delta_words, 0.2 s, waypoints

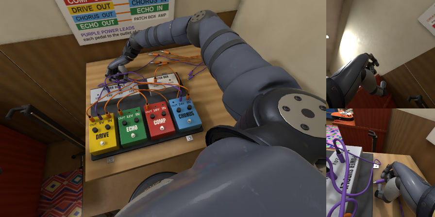R -224 536 483, -6 90 -44, -99 -1 11, 10, tips 17 29 106, 18 65 108, 6 43 74, -10 41 66, -21 39 59. L -508 304 143, -51 50 70, 30 86 -41, 33, tips 15 -13 110, 15 -80 110, 7 -43 74, -10 -40 66, -21 -39 60. Base. Head -36 58. Camera 533, 0 85 53, 100 0 0

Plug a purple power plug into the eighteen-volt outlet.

R down 1 close 1t500502500i500497500m500500500r500500500l500500500 L right 0 open 1t500500500i499499500m500500500r500500499l500500500 B500500500 E501500
